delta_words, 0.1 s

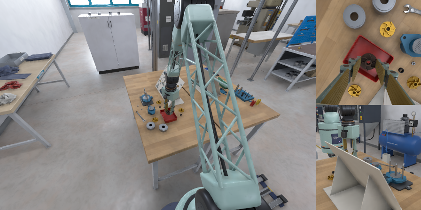R 100 780 800, 0 100 0, -71 0 71, 49. Camera 858, 0 66 75, 100 0 0

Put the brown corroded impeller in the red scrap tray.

R down 3 close 8
